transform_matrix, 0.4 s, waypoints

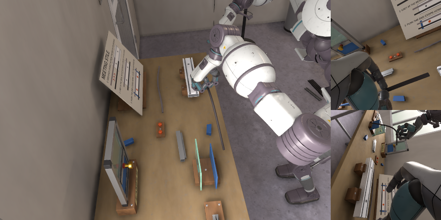R 574 -354 202, 69 -14 -71, 35 92 16, 47, tips 22 11 154, 22 104 155, 9 55 93. L 662 94 235, -26 -5 -96, -93 -26 26, 0, tips 24 -46 133, 27 -68 135, 9 -56 79. Base. Camera 810 964 1024, 3 -70 -71, -99 5 -10
right matrix: -0.637 0.349 0.687 0.574 0.357 0.924 -0.138 -0.354 -0.683 0.157 -0.713 0.202; gripper: 0.047; thumb: 0.022 0.011 0.154; index: 0.022 0.104 0.155; middle: 0.009 0.055 0.093
left matrix: 0.261 -0.930 -0.259 0.662 -0.965 -0.259 -0.046 0.094 -0.024 0.262 -0.965 0.235; gripper: 0.000; thumb: 0.024 -0.046 0.133; index: 0.027 -0.068 0.135; middle: 0.009 -0.056 0.079
base: 0.000 0.000 0.000

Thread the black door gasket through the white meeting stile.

right matrix: -0.638 0.351 0.685 0.575 0.357 0.923 -0.140 -0.355 -0.682 0.155 -0.715 0.202; gripper: 0.048
left matrix: 0.261 -0.928 -0.268 0.669 -0.965 -0.260 -0.040 0.087 -0.032 0.269 -0.963 0.148; thumb: 0.026 -0.057 0.127; index: 0.029 -0.058 0.130
